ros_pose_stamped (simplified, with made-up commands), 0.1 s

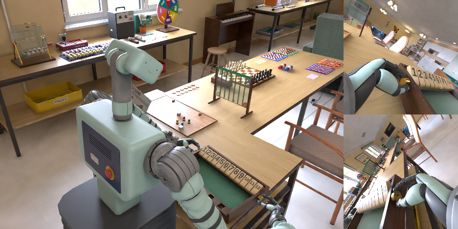R 478 -313 44, 10 99 -1, 93 -10 -34, 2, tips 0 29 105, 25 50 105, 5 38 57. L 521 108 46, -10 -97 -21, -100 10 -1, 15, tips 12 -24 104, 20 -52 105, 6 -52 106. Base. Camera -421 -702 973, 59 63 -50, 73 -68 1
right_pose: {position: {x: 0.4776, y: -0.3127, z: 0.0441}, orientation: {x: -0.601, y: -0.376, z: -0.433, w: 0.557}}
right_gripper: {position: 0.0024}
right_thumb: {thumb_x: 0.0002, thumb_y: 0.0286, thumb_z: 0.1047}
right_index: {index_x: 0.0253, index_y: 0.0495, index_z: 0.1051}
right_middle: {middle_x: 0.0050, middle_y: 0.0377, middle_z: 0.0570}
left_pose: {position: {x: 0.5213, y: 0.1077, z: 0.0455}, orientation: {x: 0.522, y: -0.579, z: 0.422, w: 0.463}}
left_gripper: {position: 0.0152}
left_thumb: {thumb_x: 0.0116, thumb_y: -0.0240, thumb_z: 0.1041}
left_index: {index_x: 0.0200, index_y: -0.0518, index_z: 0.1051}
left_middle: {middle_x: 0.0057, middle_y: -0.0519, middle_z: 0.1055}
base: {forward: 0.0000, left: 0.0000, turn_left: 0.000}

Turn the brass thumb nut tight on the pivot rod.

right_pose: {position: {x: 0.4776, y: -0.3125, z: 0.0442}, orientation: {x: -0.601, y: -0.376, z: -0.433, w: 0.557}}
right_gripper: {position: 0.0000}
right_thumb: {thumb_x: 0.0142, thumb_y: 0.0386, thumb_z: 0.1027}
right_index: {index_x: 0.0183, index_y: 0.0365, index_z: 0.1001}
right_middle: {middle_x: 0.0050, middle_y: 0.0377, middle_z: 0.0571}
left_pose: {position: {x: 0.5212, y: 0.1081, z: 0.0454}, orientation: {x: 0.521, y: -0.580, z: 0.422, w: 0.463}}
left_gripper: {position: 0.0003}
left_thumb: {thumb_x: 0.0117, thumb_y: -0.0370, thumb_z: 0.1001}
left_index: {index_x: 0.0185, index_y: -0.0451, index_z: 0.1031}
left_middle: {middle_x: 0.0054, middle_y: -0.0454, middle_z: 0.1026}
